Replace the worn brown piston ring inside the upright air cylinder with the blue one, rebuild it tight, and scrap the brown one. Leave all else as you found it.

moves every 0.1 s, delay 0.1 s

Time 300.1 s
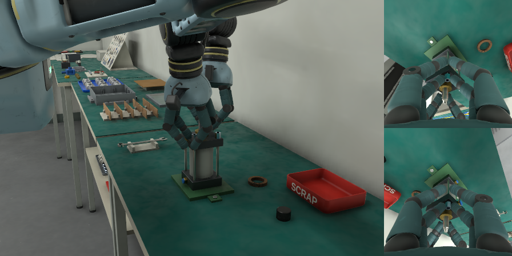C516 R498560422509598520408500539004t518490631i519510631m481512632r481488632e508491337 L510561448491598480592501461001t519509630i519492629m481488631r481511631e455484504

R490500510501575500500e504487545 L508500490499575500500t500493497i500511495m500516493r500486493
R493499512500575500500m500494498r500504498 L506500488499574499500t500489495i500516492m500521489r500480490
R495500511501562500500 L503499490499561499500t500492497i500512494m500518491r500483492
R497500507501538500500 L501499493500538499500t499500500i500501499m500508496r500493497
Rt500494500i500506500m500501498r500497499 L500499497500516500500t500502500i500499500m500507497r500494497
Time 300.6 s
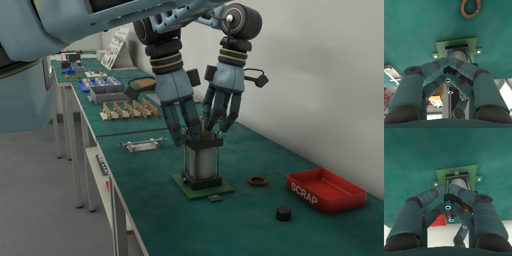C516 R495560426522597503484500599004t518490631i519510631m481512632r481489631e509486354 L512561444477597496516500401000t519506629i519495628m481489630r481510630e464492492

R499499500500504500500m500502498 Lt500505501i500495501m500502499r500498499
R500499497500487500500m500503498r500496499 L499499502500486500500t500509502i500491502m500497500r500503500
R501499493500463500500 L497499506500463499500t500509502i500490503m500495501r500505501e493494515
R503500489500442500500m500503500r500498500 L495499510500443499500t500506501m500495500r500505500e486490526
R505500488500431500500m500502501e497508455 L492499511500431500500m500497500e481486531
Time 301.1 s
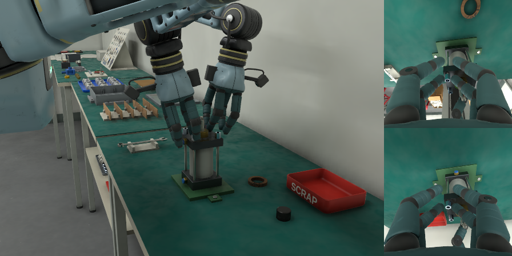C516 R496560425521598507469500595016t518484631i519516631m481514630r481485630e509487354 L512561445479597493531500405014t519516631i519486630m481486631r481514631e464492492

R507500490500427500500r500499501e495510456 L490499510500427500500t500500501i500499500r500502500e478484532
R510499492500426500500m500501501e495512462 L488499509500426500500t500499500e476481529
R511499495500426500500e496514471 L487499506499426500500e476477523
R513499497501426500500e498514482 L486499503499426500500e477473515
R513500500501426499500t500505500i500495500m500495500r500505500e501513494 L485499500499426501500t500495500i500504500m500504500r500496500e479467505
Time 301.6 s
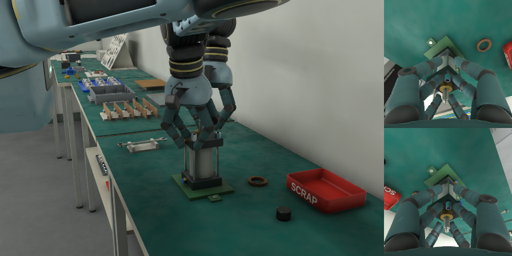C516 R499560422504598521402499521016t518484631i519516631m481516631r481483631e508491337 L509561448496598479598499479016t519516631i519484631m481483631r481517631e455484504

R512500503501425499500e504512505 L485500497499426501500
R509500504501439499500t500505500i500495500m500495500r500506500e505509511 L488499496499439501500t500495500i500504500m500504500r500496500
R505499503501462500500t500502498i500496498m500496498r500504498 L492499498499462501500i500504500m500504500r500496500
R499499500500497500500t500506497i500489495m500489495r500511495 L498499500500497501500t500495498i500508497m500508497r500492497
R494499497500531500500t500510495i500483491m500482491r500518491 L504500503500531500500t500489495i500517492m500517492r500483492
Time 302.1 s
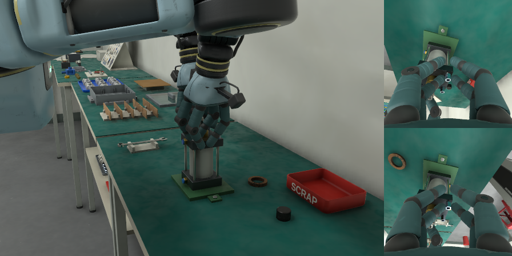C516 R503561423486597518419499442004t518490630i519510630m481512631r481488631e509495337 L505560447513597482581500559006t519510631i519489631m481488631r481512631e448470503

R489499496500556499500t500511495i500483491m500480490r500520490 L509500504500556500500t500486492i500521488m500523487r500477487
R486499497500569499500t500508496i500488494m500482491r500518491e496487496 L511500503500569500500t500490495i500515492m500520490r500480490
R485499500500573500500t500500499i500498499m500491496r500508496e499484507 L512500501500573500500t500497498i500506497m500511495r500489495
R486499503500574500500t500495501i500506501m500498499r500501499e502484519 L512500498499574500500t500504501i500496501m500502499r500498499
R487499505501575500500e504485529 L511500495499575500500
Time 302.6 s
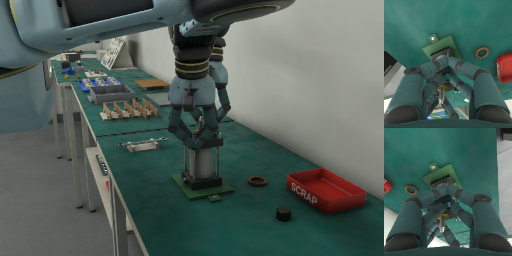C516 R499561422504598522402500519000t518492629i519505628m481511630r481489630e507492336 L509561448495598479598501481000t519507629i519495628m481489630r481511630e453482506

R488500508501575500500i500504501e505487538 L510500492499575499500i500496501r500498499
R490500510501575500500t500507498i500490496m500485494r500514494e504488544 L508500490499575499500t500498499i500503499m500508497r500493497
R492500512501575500500t500517492i500476486m500472484r500527484e503491548 L506500488499574499500t500489496i500515493m500520491r500481491
R495499510500562500500t500523487i500468478m500464475r500535475e501495540 L503499490500561500500t500482490i500526483m500531481r500470481
R497499507500538500500t500516490i500476483m500468478r500531479e501498523 L501499493500538500500t500485491i500523485m500529482r500471482
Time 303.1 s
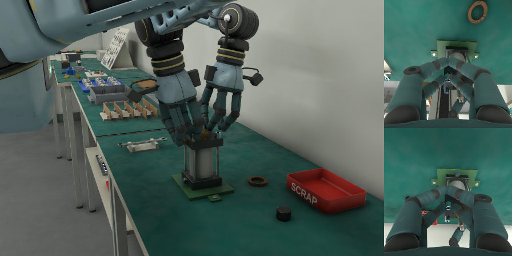C516 R496561425521597507469500595000t518493628i519504627m481511630r481490630e509486351 L512561445478597493530500405000t519506628i519495628m481490630r481510630e463491494

Rt500513492i500480486m500471481r500528482e500499510 L500499497500516500500t500488493i500519488m500526485r500474485
R499499500501504500500t500503498i500494496m500484492r500515492 L500499499500503499500t500498498i500506496m500514493r500486493
R500499497501487500500t500492502i500510502m500500499r500499499 L499499502500486499500t500509502i500492502m500499499r500501500
R501499493501463500500t500488503i500516504m500506501r500493501 L497499506500463499500t500513503i500486503m500494501r500506501
R503499490500442500500t500489503m500506501r500493501 L495499510500443500500m500494501r500506501
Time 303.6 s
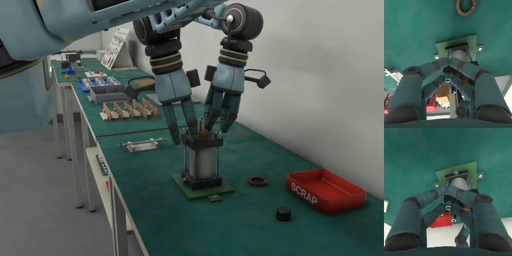C516 R495561426522597504484500599001t518490629i519507627m481512630r481489630e509486356 L512561444478597497516500401001t519510628i519492628m481488630r481512630e464492491

R506500489500431500500t500494502i500509503m500506501r500494502e497509455 L492500511500431500500t500506502i500491502m500494501r500506501e482488531
R508500490500427500500t500499501m500502501r500497501e495510457 L490500510500427500500i500497502m500497501r500502501e478483531
R509499492500426499500i500500501r500500501 L488499508499426500500t500500501i500499501m500499500e476479528
R511499494500426499500t500501500m500499500r500501500 L486499506499426500500t500499500i500501500
R512499497500426499500t500501500 L485499503499426501500i500501500m500501500
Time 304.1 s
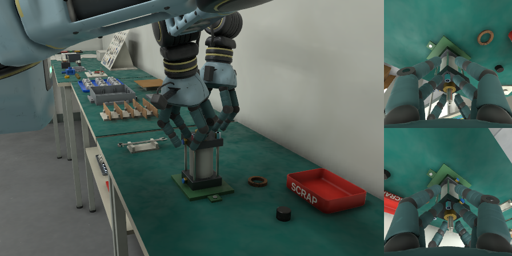C516 R498561422509598520409499541020t518482631i519518631m481517631r481483631e508489340 L510561448492598480591499459021t519518631i519482631m481483631r481517631e457486503

R513500500500426500500t500505500i500496500m500494500r500506500 L485499500499426501500t500495500i500504500m500505500r500494500
R512500503501425500500i500495500e504512505 L486499497499426501500i500504500
R509500503501439500500t500505500i500495500m500495500r500505500 L488499496499439501500t500495500i500505500m500505500r500494500
R505499502501462500500t500505500i500495500m500500499 Lt500495500i500505500m500504500r500499500
R500499500500497499500t500505498i500493498m500492497r500508497 L498499500500497500500t500497499i500503499m500503499r500495498
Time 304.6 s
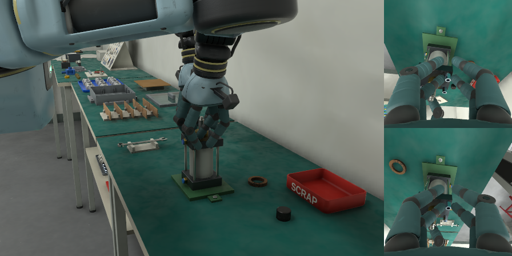C516 R503561423487597519416499446010t518487631i519513631m481513632r481488632e508495337 L505561448512597481584500554010t519513631i519486631m481488631r481513632e448473505

R494500497500531499500t500509495i500486493m500483492r500516492 L504500503500531500500t500493497i500510496m500511495r500487494
R489500497500556499500t500501500i500499500m500498500r500502499e495489491 L509500504500556500500t500499500i500502500m500502500r500497499
R486499498500569500500t500498502m500498500 L511500503500569500500e518536503
R485499500500573500500r500501500 L512500501500573500500r500498500
R486500502500574500500m500497500 L512500498500574500500r500497499
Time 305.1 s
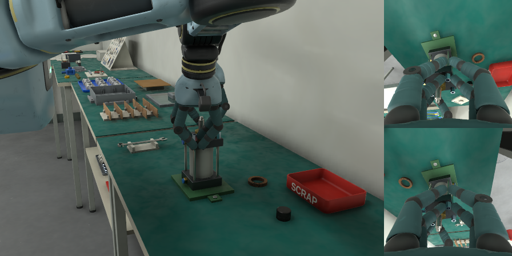C516 R500561422499598522400500498002t518491631i519509630m481512631r481489631e507493335 L508561448500598478600500502002t519509631i519491630m481488632r481512632e451480507

R487500505500575500500m500496500 L511500495499574500500m500503499r500496499
R488500508501575500500 L510500492499575500500m500504499
R490500510501575500500m500495499r500503500e504489544 L508500490499575499500r500496499
R492500512501575500500m500494498e502490549 L506500488499575499500m500504498
R495500510500562500500r500503499 L503500489500561499500m500505498r500495498
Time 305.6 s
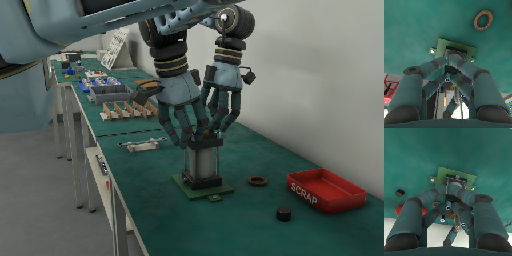C516 R496561424519598511450500587003t518490631i519510631m481512632r481489632e509487347 L512561446480597489549500413003t519510631i519490631m481488632r481512632e461491497

R497500507500538500500m500494498r500503499 L501500493500537500500
Rt500494500i500507501m500501498r500497499 Lt500507500i500493500m500498498r500502498
R499499500501504500500i500507500m500502497r500496498 Lm500497498
Rm500503497r500495498 L499499500500500499500m500497498r500503498
R499499499500499500500r500497500 Lt500502500m500497499r500503500
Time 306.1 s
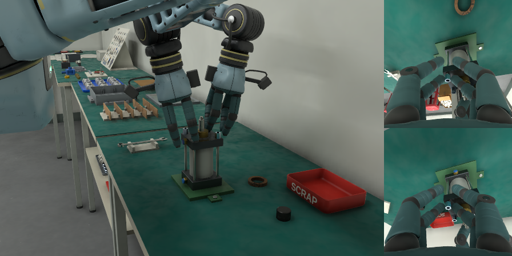C516 R495561426522597502492500600014t518485631i519515631m481513630r481486631e509485357 L513561444477597498508500400014t519515631i519485631m481486630r481513630e465493490

Rm500502500 Lm500498501
R499500500500499500500m500502502 L499500500500499500500r500502501
L499500500
R499500500m500501501
R499499499500496500500 L498499501500496500500
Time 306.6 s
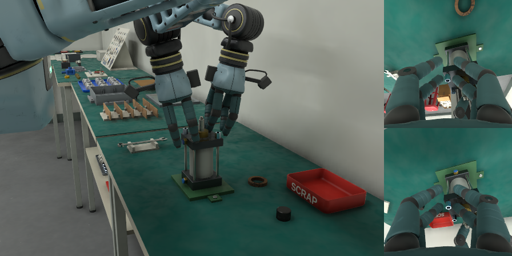C516 R496561426522598502491500600016t518484631i519516631m481516631r481484631e509485357 L513561444477597498509500400017t519516631i519483631m481484631r481516631e465493490

R499499496500476499500 L497499504500476500500
R501499492500453499500 L496499508500454500500e490492519
R503499489500436499500 L494499511500436500500
R506500489500429500500e496509454 L492498511500429500500
R508500491500427500500e495511458 L489498509500426500500
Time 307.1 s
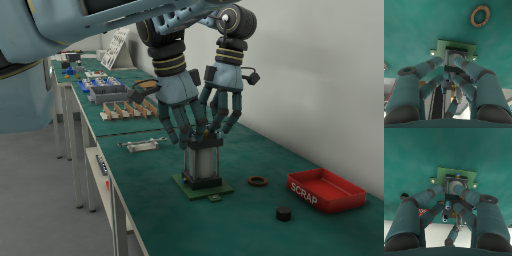C516 R496561424518597513442500582016t518484631i519516631m481516631r481484631e509487349 L512561446482597487557500418017t519516631i519483631m481484631r481516631e462491496

R510500493500426500500e495512466 L487499507500426500500
R512499496500426500500e497514476 L486499504500426500500
R513499498501426499500t500506500i500496500m500495500r500505500e499515487 L485499502499426500500t500495500i500504500m500505500r500496500
R513499501501426499500e502513499 L485499499499426501500
R511499503501429499500i500496500r500505500e505513510 L486499497499430501500t500495500i500504500r500496500
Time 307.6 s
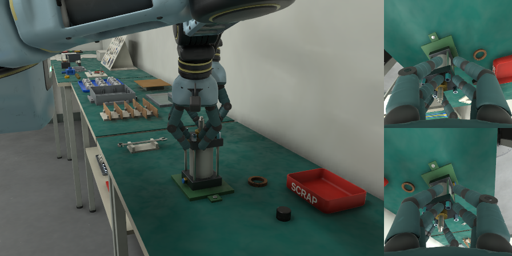C516 R501561422497597522401499490012t518487631i519515631m481515631r481486631e507492335 L507561448503598478599499511013t519514631i519485631m481486631r481515631e452481506

R507500503501450500500i500499500m500499500r500501500e505509512 L490500497499450501500t500499500i500501500m500501500r500499500
R503500502501477500500t500504498i500495498m500494497r500506497e502502505 L495500498500478500500t500495498i500508497m500508497r500492497
R496500499500515499500t500500499i500497501m500497500r500503500 L502500501500515500500t500490495i500516493m500517492r500483493
R491500497500545499500t500499500i500498501r500503500 L507499503500545500500t500486493i500521489m500522488r500478489
R487499497500564499500i500500501r500503500 L510499504500564501500t500490495i500515492m500520489r500480490
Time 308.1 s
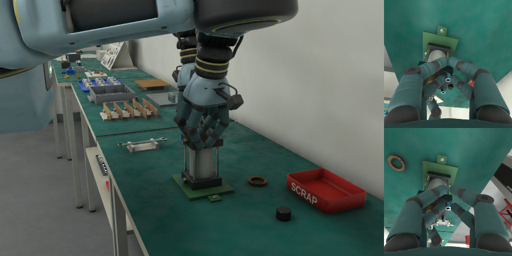C516 R503561423489597520413500451003t518491630i519510631m481512631r481488631e508494337 L505561448511598481587500549000t519506629i519494628m481490630r481511630e448472504

R485500498500572500500m500497500 L512499502500572500500t500497499i500505498m500512495r500489495
R486500501500574500500m500496499r500504499e501485513 L513500499499574500500t500504501i500495501m500502499r500499499
R486500504500574500500e504483524 L512500496499574500500
R487500506500575500500r500505498e505483534 L511500493499574500500t500503501i500496501
R489499509501575500500m500495498r500505498e504485543 L509500491499574499500t500496499i500506498m500512495r500490496
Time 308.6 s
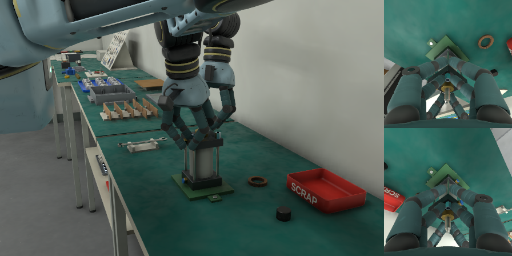C516 R498561423511597519413501549004t518490631i519510631m481512632r481488632e508489338 L510561448488597481587501451002t519509629i519491629m481488631r481512630e456487504

R491499511501575500500e503489547 L507500489499575499500t500488494i500517491m500523488r500479489
R494499512501571500500m500495498r500505498e501493547 L504499488500571499500t500482490i500526484m500531480r500470482
R496499509501550500500 L502499491500550500500t500488493i500519488m500527484r500475485
Rt500494500i500506500m500501498r500499498 Lt500492496i500513492m500522488r500479489
Rm500502498r500498498 Lt500497498i500507496m500516492r500485493
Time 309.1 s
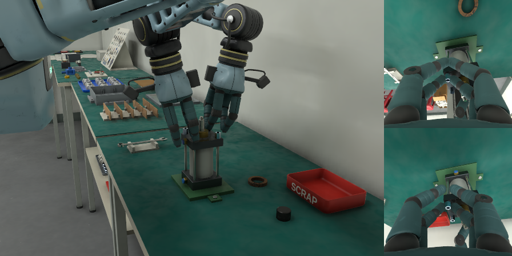C516 R495561426523597503488500599005t518490631i519510631m481512632r481488632e509485356 L512561444477597498512500401000t519506628i519495627m481490630r481510630e464493491

R499499499500497500500m500502498r500497498 L499499500500497499500t500506501i500495501m500504498r500497498
R500500495500475500500m500502499 L498499504500475499500t500512503i500487504m500495501r500505501
R502500491500452500500m500503501r500497501 L496499508500452500500t500511503i500487504m500494501r500506501e489492521
R504500488500436500500 L494499511500435500500m500494501r500506501
R506500488500429500500e496509455 L491499511500428500500t500502501i500496501m500497501r500503501
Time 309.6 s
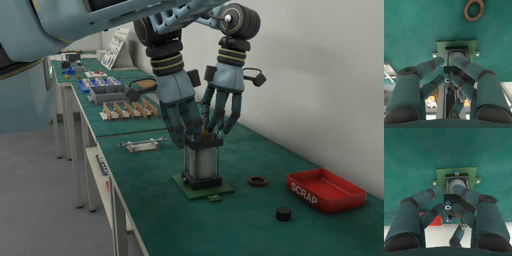C516 R496561425521597509460500592016t518484631i519516631m481515630r481485630e509486353 L512561445480598491540500408016t519517631i519485630m481485631r481514630e463492493

R508500490500427500500 L488499509500426500500m500499500
R510499493500426500500 L487499507499426500500t500499500
R512499496500425500500 L486499504499426500500
R513499499501425499500t500505500i500495500m500495500r500505500 L486499502499426500500t500495500i500504500m500505500r500495500e478470511
R513500502501425499500 L486499499499426501500e482464499
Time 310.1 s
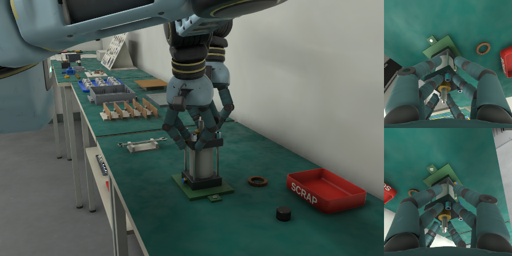C516 R500561422502598522401499511016t518484631i519516631m481516631r481484631e507491336 L508561448499598478599499490019t519517631i519483631m481484631r481517631e454484506

R511500504501430500500t500505500i500495500 L486500496499430501500t500495500i500504500m500505500r500495500
R507499503501450500500t500502499i500496498m500496498r500503498 L490500496499450501500t500496500i500504500m500504500r500496500
R503499501501478500500t500507496i500488494m500487494r500512494 L495500499500478501500t500498499i500502499m500503499r500497499
R496499499500515499500t500512494i500481490m500480490r500520490e498495496 L501499502500515501500t500493497i500510496m500511495r500488495
R491500497500545499500t500512493i500481489m500478488r500522488e495488492 L506499504500545500500t500489494i500516492m500518490r500481490
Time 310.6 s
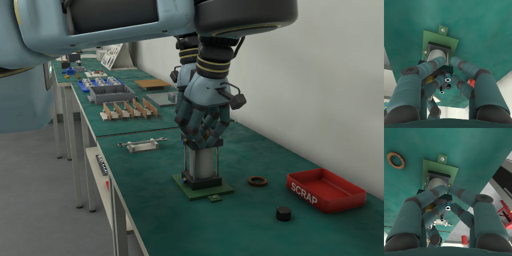C516 R503561423486597519418499443000t518492629i519506628m481511630r481489630e509496337 L505561447513597482582500558007t519511631i519488630m481488631r481512631e448471504

R487499497500564499500t500508496i500486492m500480490r500520490 L510500503500564500500i500515492m500519490r500481490
R486499498500572500500t500501500i500496498m500489496r500510496 L512499502500572500500t500494497i500510495m500517491r500482491
R485499501500574500500t500495502i500506502m500499500r500501500 L512499499499574500500t500501500i500501500m500509496r500491496
R486500504500574500500t500495502e504485524 L512499497499575500500t500505502i500495502m500503499r500497499
R487500507501574500500m500498499e505486534 L511500494499574500500i500495502
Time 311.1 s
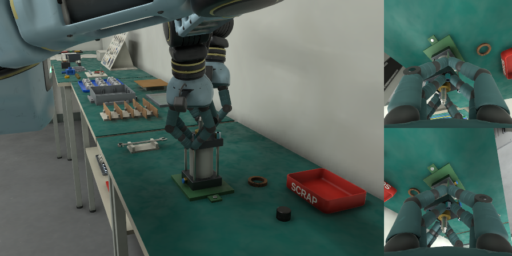C516 R499561422507597521404500530000t518491629i519507628m481512631r481489630e507490336 L509561448493598479596501470000t519507628i519494628m481489631r481511631e454484506

R489500509501575500500t500505497i500492496m500487494r500513494e504486543 L509500491499574499500
R491500511501575500500t500515492i500479488m500475486r500524486e503489547 L507500489499574499500t500495498i500507497m500513494r500487494
R494500512500571500500t500520489i500472481m500468479r500532479e502492546 L504499488499571499500t500487494i500518491m500523488r500477488
R496499509501550500500t500514493i500479487m500471482r500528483 L502499491500550500500t500484492i500522487m500527484r500473484
Rt500510495i500485490m500476486r500523487 Lt500489494i500517490m500526485r500474485
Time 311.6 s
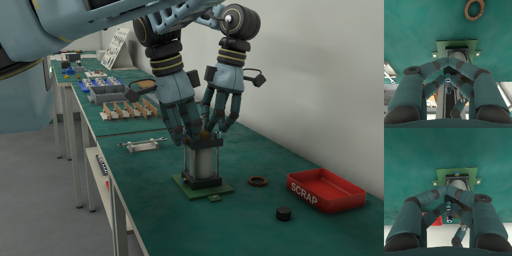C516 R495561426522597505478500597000t518493627i519503627m481510630r481490629e509485353 L512561445478597495522500403000t519506628i519495627m481490630r481510630e463492493

Rt500504498i500492495m500482491r500517492 Lt500495497i500510494m500519490r500481490
R499499499500497500500t500495501i500505501m500495498r500504498 L499499500500497499500t500505501i500497500m500505497r500495497
R500499495500475500500t500488503i500514504m500505501r500495501 L498499504500475499500t500512503i500488504m500495501r500505501
R502499491500453500500t500489503i500515504m500506501r500494501 L496499509500452500500t500511503i500487504m500494501r500507501e489494522
R505500489500436500500i500511503m500506501r500494501 L494499511500435500500m500494501r500507501e484490529
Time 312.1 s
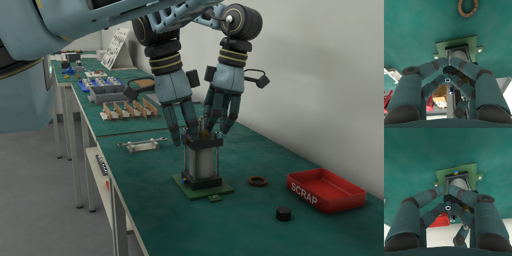C516 R495561426522597505477500597009t518486630i519511629m481513630r481487630e509485356 L512561445478598495523500403008t519513630i519490629m481487631r481512631e464493491

R507500489500429500500t500498501r500496501e496510454 L491499511500429500500i500495501m500497500r500504500e480485532
R508500491500426500500i500501501m500501501r500499501e495511458 L489499509499427500500t499500500r500501500
R510499493500426499500t500501500e495513465 L487499507499426500500t500499500
R511499496500426499500m500499500e497514475 L486499504499426500500i500501500
R513499498500426499500t500504500i500496500m500494499r500506499e500516487 L485499502499426501500t500495500i500504500m500505500r500495500
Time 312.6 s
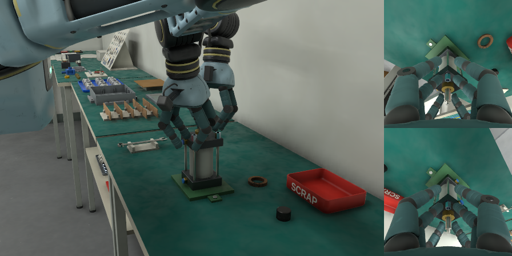C516 R499561422507597521405500532020t518482631i519518631m481517632r481483632e507489338 L509561448494598479595499468019t518517631i519482631m481483631r481517631e456486504

R513499501501425500500m500494499e503515500 L485499499499426501500t500495500
R511500503501429500500t500504500i500496500m500494500r500505500e505512508 L486500497499430501500t500495500i500505500m500505500r500495500
R507500503501450500500t500505500i500495500m500499500r500503500 L490500497500450501500t500496500i500505500m500504500r500496500
R502500502501478500500t500503500i500497500m500499500r500501500 L495500498500478501500t500498499i500503499m500504499r500496499
R496500499500515499500t500505498i500492497m500490496r500509496 L502499501500515500500t500493497i500510496m500511495r500488495
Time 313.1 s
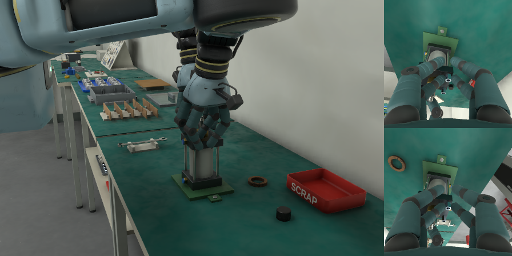C516 R503561423486597519418499443009t518488631i519513631m481512632r481488632e508494337 L505561448513597482582500557007t518511631i519488631m481488631r481513632e448473505

R491499497500545499500t500510494i500483491m500480490r500520490 L507499503500545500500t500489494i500517491m500518490r500480490
R487499497500564499500t500513493i500479488m500476487r500524487e495487493 L510499503500564500500t500491495i500514492m500517491r500482490
R486499498500571500500t500509495i500485491m500477487r500522488e497485501 L512499502500571500500t500497498i500506497m500513494r500486493
R486499501500574500500t500502500i500495498m500486494r500514494e500483513 L512499499499574500500t500504502i500495502m500503499r500497499
R486499504500574500500t500495502i500506502m500496498r500504498e503484525 L512499496499575500500t500504502m500503499
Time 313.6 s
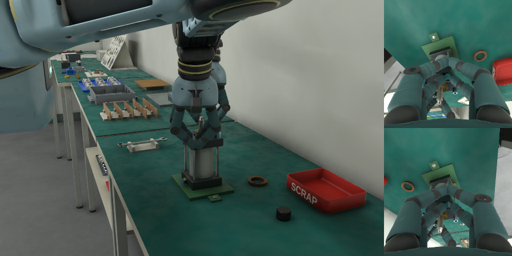C516 R500561422502597522400500508000t518493628i519504627m481510631r481490630e507491335 L508561448498598478600501492000t518507628i519494628m481489630r481511630e452482507

R487499507501575500500t500494502i500507502m500497499r500503499e504485536 L511500493499575500500m500503499
R489499509501575500500e504486543 L509500491499574499500t500496498i500506497m500512495r500488495
R491500511501575500500t500504498i500493497m500486494r500514494e503489547 L506500489499574499500t500489495i500515492m500521490r500480490
R494500512501571500500t500514493i500480489m500474485r500525486e501492547 L504500489499570499500t500488494i500518491m500523488r500478488
R496499509501550500500t500522487i500469479m500463474r500535474e500496533 L502499491500550500500t500494496i500510494m500519490r500482490
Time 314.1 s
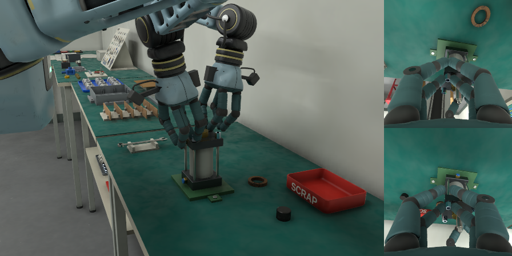C516 R496561425521597509460500591000t518491629i519507628m481511631r481490631e508485349 L512561446479597491540500408000t518506628i519495627m481490631r481510631e462491496

Rt500517490i500475482m500465475r500534476e500499516 Lt500498499i500505498m500513494r500487494
R499499501t500510495i500484490m500473484r500526484 Lt500501500i500500499m500509496r500491496
R499499500500501500500t500498501i500501500m500491495r500509495 L499499499500501499500t500507502i500493502m500501499r500499499
Rt500489503i500514504m500504500r500495500 L499499500t500510502i500488503m500495500r500505500
Rt500488504i500516505m500506501r500493501 Lt500509502i500489503m500495500r500506500
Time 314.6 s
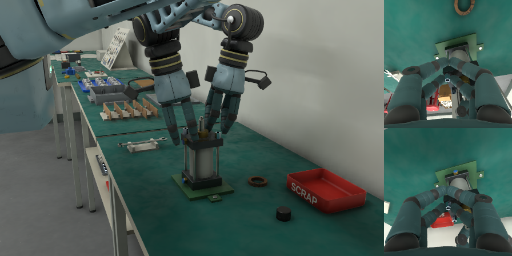C516 R495561426523597502491500600000t518491628i519505626m481511630r481490630e509484358 L512561444478597498508500400003t518510629i519492628m481488631r481511631e465493490

Rt500491503i500513504m500506501r500493501 L499500500500499500500m500495500r500506500
Rt500497501i500506502r500496501 Lm500497501r500503501
Ri500501501m500502500r500499500 Lt500500501i500499501m500499501
Rt500501500
R499499497500487500500t500501500 L498499503500487500500t500499500i500501500m500501500r500499500
R500499493500464500500i500499500m500499500 L497499507500465500500i500501500
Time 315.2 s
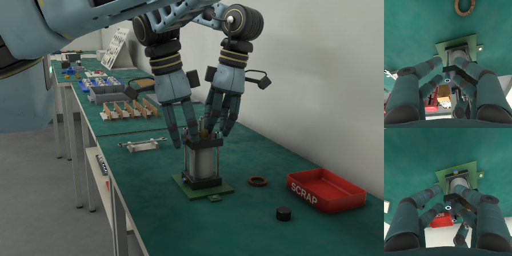C516 R495561426523597502491500600020t518482631i519518631m481517631r481483631e509484358 L513561444478597498509500400019t518517631i519483631m481483632r481517631e465493490

R502499489500443501500t500501500 L495498510500444500500
R505499488500432500500t500501500i500499500e498510454 L493498511500432500500e480488532
R508499490500428500500e496511455 L490499510499428500500e478484532
R510499492500426500500e495512462 L488499508499426500500
R511500495500426500500e496513472 L486499506499426500500
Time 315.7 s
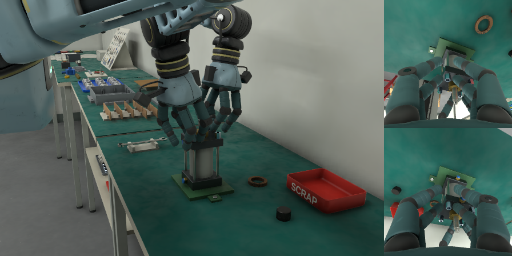C516 R497561423515598516427500568017t518483631i519517631m481516631r481484631e508487343 L511561447485598484573500432017t518516631i519483631m481484632r481516631e459489500

R512500497500425500500 L485499503500426501500
R513500500501425499500t500505500i500495500m500495500r500505500 L485499500500426501500t500495500i500505500m500506500r500495500
R513499503501425499500 L486499497499426501500
R510499503501439500500t500505500i500495500m500495500e505510510 L488499496499439500500i500505500r500495500
R505499502501463500500t500502499i500496499m500496499r500503499 L492500498499462500500t500499499i500503499m500504498r500496498
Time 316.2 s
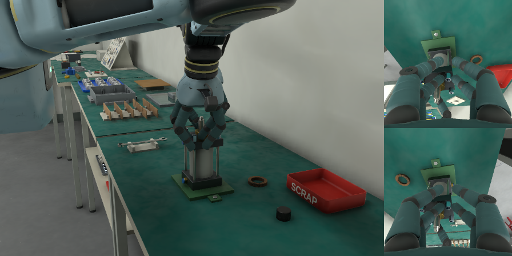C516 R502561422492598521405499469011t518487631i519514631m481513631r481487631e508493336 L506561448508598479595499531011t518513631i519486631m481487632r481514631e449477507

R499500500500497499500t500508496i500487494m500487494r500512494 L498500501500496501500t500493497i500511495m500513494r500487494
R493500498500531499500t500513493i500480489m500479489r500521489 L504500503500531501500t500488494i500519490m500521489r500479489
R489500497500556499500i500482490m500479489r500521489e495489492 L509499504500556500500t500487494i500520489m500524487r500476487
R486499497500569500500t500506497i500489494m500483491r500517492 L512499503500569500500t500492496i500513493m500520489r500480490
R485499500500573500500t500499500i500499499m500493496r500507497 L512499501499573500500t500499500i500502499m500511495r500489496e522532492
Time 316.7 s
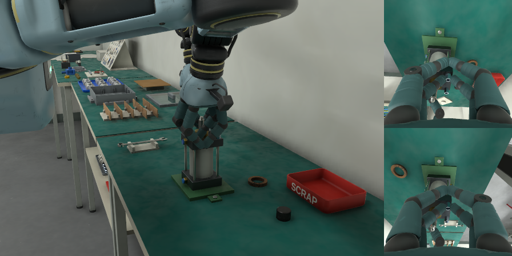C516 R502561422493598521405500468000t518494628i519505628m481510630r481489630e508493336 L506561448507598479595500532000t518507628i519496628m481490631r481511630e449478507

R486499503500574500500t500495502i500505502m500498499r500501500 L512499498499575500500t500505502i500494502m500503499r500498499
R487499505500574500500m500498499 L511499495499575500500i500494502
R488500508501575500500r500502499 L510500492499575499500t500504501
R490500510501575500500t500507497i500491495m500485493r500514493e503488544 L508500490499574499500t500496498i500506497m500512494r500488495
R492500512501575500500t500516492i500478486m500473485r500526485e501489548 L506500488499574499500t500488494i500517491m500522488r500478489
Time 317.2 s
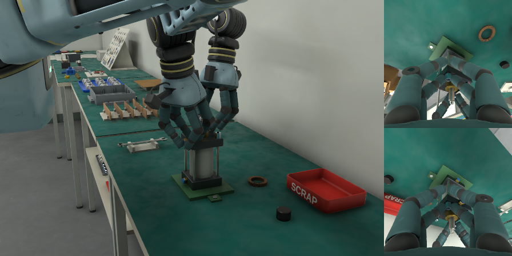C516 R497561423515598516425500566004t518489630i519509629m481512630r481488630e508487343 L511561447484597483574501433005t518511630i519491629m481489631r481512631e459490501

R495499510501562500500t500519489i500473481m500467479r500531480 L503500489500561500500t500482490i500526484m500530480r500470481
R497499506500538500500t500513493i500480487m500471483r500527484 L501499493500538500500t500488494i500518489m500527484r500473484
Rt500510494i500484490m500474485r500524486 Lt500491495i500514491m500524486r500476486
R499499500500504500500t500501499i500496497m500486493r500513494 L499499499500503499500t500499499i500503498m500512494r500487494
R500499497501487500500t500491502i500510503m500500499r500499500 L498499502500486499500t500509503i500490503m500499500r500501500
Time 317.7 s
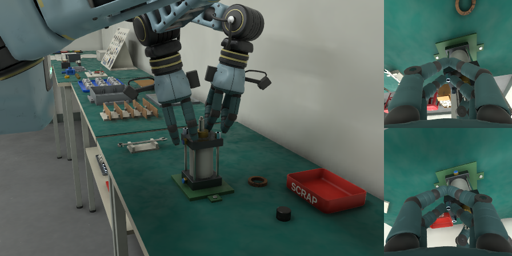C516 R495561426522598502491500600000t518494628i519504627m481510630r481491629e508484357 L512561444477597498508500400000t518507628i519496627m481490630r481511630e465494490

R501499493501464500500t500488504i500515505m500506501r500493502 L497499506500463499500t500512503i500485504m500494501r500506501e492493516
R503499490500443500500t500490503i500514504m500506501r500493502 L495499510500443500500t500510503m500493501r500506501
R505500488500431500500i500508502m500505501r500494501e498509455 L493499511500431500500t500505502i500492503m500494501r500506501
R508500490500427500500t500499500m500502500r500498500e496511457 L490499510500427500500t500501500i500497501m500497500r500502500
R510500492500426500500e496514461 L488499508499426500500t500499500i500500501m500499500
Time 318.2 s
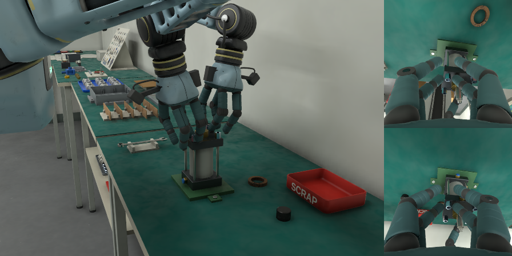C516 R496561424518598513443500582020t518482631i519517631m481516631r481484631e508486347 L512561446482598487557500418020t518518631i519483631m481484631r481516631e461491498

R511499494500426499500t500501500i500499500e496514471 L486499506499426500500i500501500m500501500
R512499497501426499500e498515481 L486499503499426501500t500499500
R512499500501425500500t500504500i500497500m500496500r500505500e501514493 L485499500499426501500t500496500i500505500m500505500r500495500
R512500503501425500500t500504500i500497500e504513504 L485499497499426501500t500495500m500505500
R510500504501438500500t500505500i500496500m500496500 L488499497499439500500t500495500i500505500m500505500
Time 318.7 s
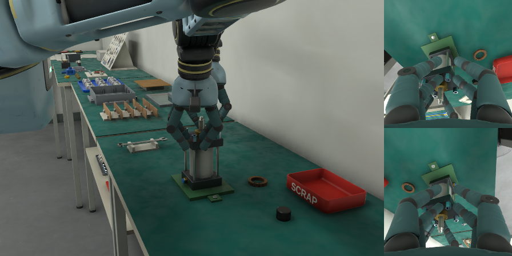C516 R501561422497598522401499490018t518483631i519517631m481516631r481484631e507491335 L507561448503597478599499511017t518517631i519483631m481484631r481516631e451481508

Rt500505500i500496500m500496500r500504500 Lt500499500i500501500m500502500r500499500
R499499500500497499500i500496500r500501500 L498500500500497501500t500495498i500510496m500510496r500490496
R493499497500531499500t500501500i500501500m500499500 L504500502500531501500t500488494i500519490m500520490r500480490
R489499496500556499500t500503498i500494498m500494497r500508497 L509500503500556501500t500484491i500525485m500526484r500474485
R486500497500569500500t500508496i500488494m500487494r500515493e496486497 L512500503500569500500t500488493i500518489m500524485r500476486e518534502
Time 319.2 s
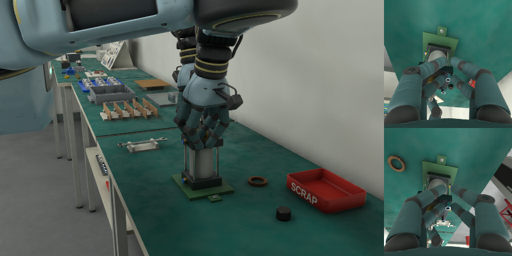C516 R503561422489597519413499452007t518489631i519512631m481512631r481487631e508493337 L505561448511597481587500548000t518508629i519494628m481490631r481511630e448475506

R485500500500573500500t500511495i500482492m500481491r500521490 L512500500500573500500t500495498i500508496m500516492r500484492
R485499502500574500500t500510495i500484491m500479489r500522488 L512499497499574499500t500503501i500498501m500506497r500494498
R486499505500574500500t500506497i500490495m500483492r500518491 L511499495499575500500t500506502i500493502m500502499r500498499
R488499508501575500500t500499500i500501500m500493497r500509496e504485538 L510500492499575499500i500494502
R490499510501575500500t500495502i500506502m500498499r500503499e503486545 L508500490500575499500t500499500i500501500m500509497r500492497
